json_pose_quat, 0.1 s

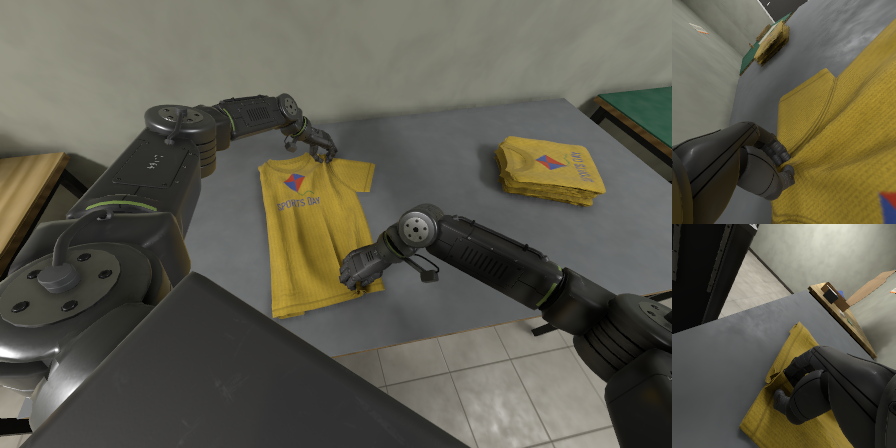R 337 99 12, 0 0 -100, -69 72 0, 8, tips 14 37 99, 17 55 103, 3 60 103, -11 62 102, -24 64 91. L 630 383 12, 5 5 -100, -70 72 0, 8, tips 15 -37 99, 17 -55 103, 4 -60 104, -11 -62 102, -23 -64 92. Base. Head 30 55. Camera 115 37 560, 49 29 -82, 50 -87 0
{"right": {"position": [0.337, 0.099, 0.012], "rotation": [0.001, 0.374, -0.927, -0.002], "gripper": 0.008, "thumb": [0.014, 0.037, 0.099], "index": [0.017, 0.055, 0.103], "middle": [0.003, 0.060, 0.103], "ring": [-0.011, 0.062, 0.102], "little": [-0.024, 0.064, 0.091]}, "left": {"position": [0.630, 0.383, 0.012], "rotation": [0.033, -0.375, 0.926, 0.014], "gripper": 0.008, "thumb": [0.015, -0.037, 0.099], "index": [0.017, -0.055, 0.103], "middle": [0.004, -0.060, 0.104], "ring": [-0.011, -0.062, 0.102], "little": [-0.023, -0.064, 0.092]}, "base": [0.000, 0.000, 0.000], "head": [0.523, 0.960]}

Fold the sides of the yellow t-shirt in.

{"right": {"position": [0.336, 0.099, 0.010], "rotation": [0.001, 0.374, -0.927, -0.001], "gripper": 0.000, "thumb": [0.016, 0.046, 0.095], "index": [0.017, 0.045, 0.101], "middle": [0.003, 0.053, 0.102], "ring": [-0.011, 0.056, 0.102], "little": [-0.024, 0.057, 0.091]}, "left": {"position": [0.629, 0.385, 0.010], "rotation": [0.032, -0.375, 0.926, 0.016], "gripper": 0.000, "thumb": [0.015, -0.045, 0.096], "index": [0.017, -0.046, 0.102], "middle": [0.004, -0.053, 0.102], "ring": [-0.011, -0.055, 0.102], "little": [-0.023, -0.057, 0.092]}}
